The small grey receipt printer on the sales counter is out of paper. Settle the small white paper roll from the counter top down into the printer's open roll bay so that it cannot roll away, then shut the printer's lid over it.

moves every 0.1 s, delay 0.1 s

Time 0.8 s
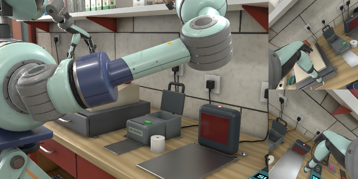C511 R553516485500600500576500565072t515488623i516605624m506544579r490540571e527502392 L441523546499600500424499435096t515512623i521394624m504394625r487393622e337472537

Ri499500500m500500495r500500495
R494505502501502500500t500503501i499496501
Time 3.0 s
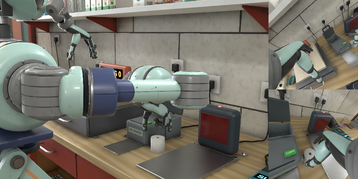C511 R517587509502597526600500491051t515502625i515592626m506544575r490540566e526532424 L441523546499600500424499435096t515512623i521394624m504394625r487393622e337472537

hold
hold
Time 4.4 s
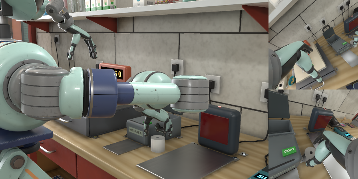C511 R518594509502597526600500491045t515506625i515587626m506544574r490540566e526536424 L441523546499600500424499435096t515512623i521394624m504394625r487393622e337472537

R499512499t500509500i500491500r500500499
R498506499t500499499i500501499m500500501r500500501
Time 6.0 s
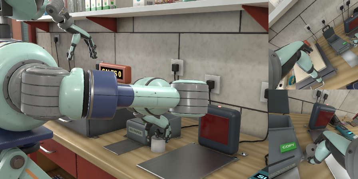C511 R518598509502597526600500491031t515515624i516578625m506544571r490540563e526538424 L441523546499600500424499435096t515512623i521394624m504394625r487393622e337472537

Ri501482497m500500497
Rm500500497r500500497
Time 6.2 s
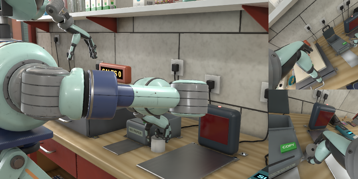C511 R518598509502597526600500491031t515515624i515578625m506544569r490540561e526538424 L441523546499600500424499435096t515512623i521394624m504394625r487393622e337472537

Rt502518497m500500497r500501497
hold
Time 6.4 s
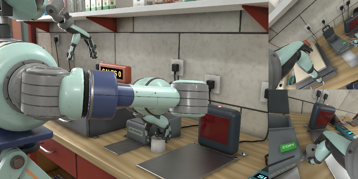C511 R518598509502597526600500491031t515515624i515578625m506544568r490541560e525538424 L441523546499600500424499435096t515512623i521394624m504394625r487393622e337472537

Rm500500497r500501497
R499497499
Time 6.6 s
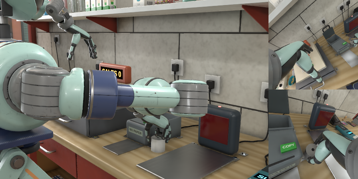C511 R518598509502597526600500491031t515515624i515578625m506544566r490541558e525538424 L441523546499600500424499435096t515512623i521394624m504394625r487393622e337472537

R499487499m500500497r500501498
R499473499500501501500
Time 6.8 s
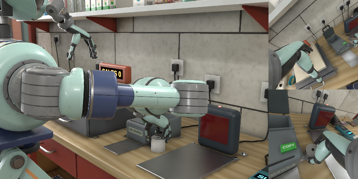C511 R518596509502597526600500491031t515515624i515578625m506544565r490542557e526537424 L441523546499600500424499435096t515512623i521394624m504394625r487393622e337472537

R499459499500503501500
R499451500500504500500m500501499r500501499
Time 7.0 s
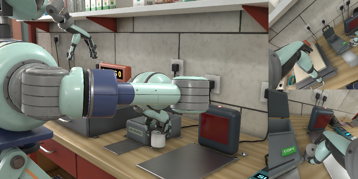C511 R518588509502597526599501489031t515515624i515578625m506544563r490542556e526533424 L441523546499600500424499435096t515512623i521394624m504394625r487393622e337472537

R500448505500506500500
R501451512500507500500e492469518
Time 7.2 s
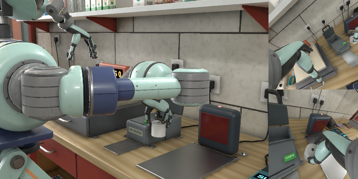C511 R518577509503596526599501486031t515515624i515578625m506545563r490543556e526527425 L441523546499600500424499435096t515512623i521394624m504394625r487393622e337472537

R505465527499507500500e485472531
R508480541499507499500e478486543
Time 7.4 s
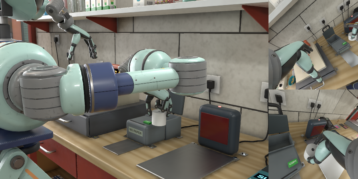C511 R519569514504597526598501480031t515515624i515578625m506545563r490543555e523520430 L441523546499600500424499435096t515512623i521394624m504394625r487393622e337472537

R509493550500507500500e473498549
R510499551501507500500e469504550
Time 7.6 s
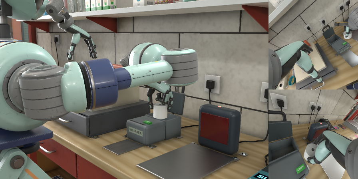C511 R521568525506597525597501475031t515515624i515578625m506545563r490543555e518519440 L441523546499600500424499435096t515512623i521394624m504394625r487393622e337472537

R510501547501506499500e467507546
R509501544501505499500e463510545
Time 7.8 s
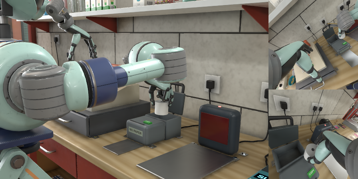C511 R524568536507597524596501471031t515515624i515578625m506545563r490543555e512519449 L441523547499600500424499435096t515512623i521394624m504394625r487393622e337472537

R507501538501504499500e461513544
R505504532500504499500e458516541
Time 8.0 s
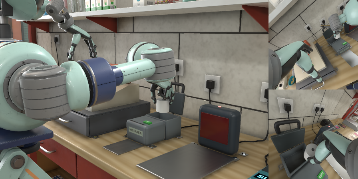C511 R526568544507597524595501468031t515515624i515578625m506545563r490543555e505520456 L441523546499600500424499435096t515512623i521394624m504394625r487393622e337472537

R505506527500504499500
R503509518
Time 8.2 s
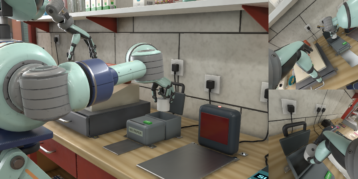C511 R527569551508597523594501465031t515515624i515578625m506545563r490543555e497522463 L441523546499600500424500435096t515512623i521394624m504394625r487393622e337472537

R501513508501501499500
R500511501
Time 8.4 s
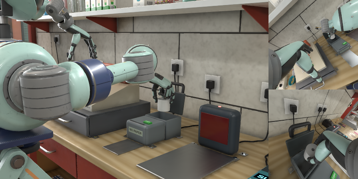C511 R527572554509597523593500464031t515515624i515578625m506545563r490543555e493524466 L441523547499600500424499435096t515512623i521394624m504394625r487393622e337472537

hold
hold
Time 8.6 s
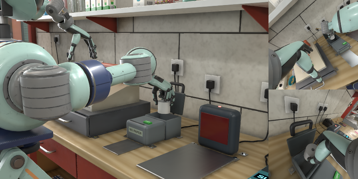C511 R528573554509597524593500464031t515515624i515578625m506545563r490543555e492525467 L441523546499600500424499435096t515512623i521394624m504394625r487393622e337472537

hold
R496511496501500500500
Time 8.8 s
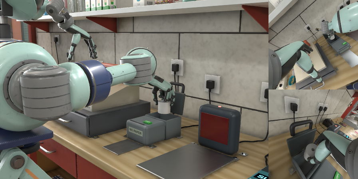C511 R528573554509597524593500464031t515515624i515578625m506545563r490543555e492525467 L441523546499600500424499435096t515512623i521394624m504394625r487393622e337472537

R496523496
R497532496
